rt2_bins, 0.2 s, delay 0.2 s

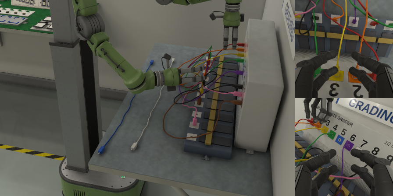R 488 -200 162, 89 46 2, 39 -77 50, 28, tips 19 -22 147, 18 22 147, -18 22 146, -18 -22 147. L 587 33 195, 8 -3 -100, -6 100 -3, 28, tips 18 22 147, 18 -22 147, -18 -20 146, -18 19 146. Base. Camera 553 -1385 816, -19 81 -55, 97 23 2

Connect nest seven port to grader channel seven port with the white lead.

0 122 96 129 90 140 126 199 128 128 128 128 128 128 128 128 128 128 128 128 98 149 128 118 117 164 198 128 128 128 128 128 128 128 128 128 128 128 128 128 128 128
